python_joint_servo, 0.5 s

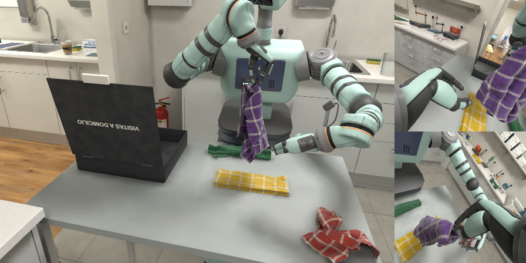R joints 90 28 -27 88 149 -137 30, 430 -7 352, 3 -13 -99, -23 97 -13, 0, tips 12 34 103, 14 45 104, 6 38 53. L joints 71 36 -38 58 151 -103 35, 537 71 204, -72 -46 -52, -60 78 15, 13, tips 12 -22 105, 13 -57 105, 5 -37 62. Torso joints 252. Base. Camera 1310 -8 598, -89 -18 -43, -20 98 1
right.servo_j([1.568, 0.481, -0.478, 1.533, 2.607, -2.394, 0.523])
right.gripper.move(0.000)
right.move_thumb(0.012, 0.034, 0.103)
right.move_index(0.014, 0.045, 0.104)
right.move_middle(0.006, 0.038, 0.053)
left.servo_j([1.240, 0.624, -0.663, 1.010, 2.627, -1.806, 0.611])
left.gripper.move(0.013)
left.move_thumb(0.012, -0.022, 0.105)
left.move_index(0.013, -0.057, 0.105)
left.move_middle(0.005, -0.037, 0.062)
torso.move(0.252)
base.move(0.000, 0.000, 0.000)

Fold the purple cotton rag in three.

right.servo_j([1.678, 0.482, -0.621, 1.435, 2.732, -2.409, 0.302])
right.move_thumb(0.013, 0.039, 0.101)
right.move_index(0.014, 0.040, 0.102)
left.servo_j([1.350, 0.401, -0.583, 0.828, 2.631, -2.055, 0.687])
left.move_thumb(0.012, -0.022, 0.104)
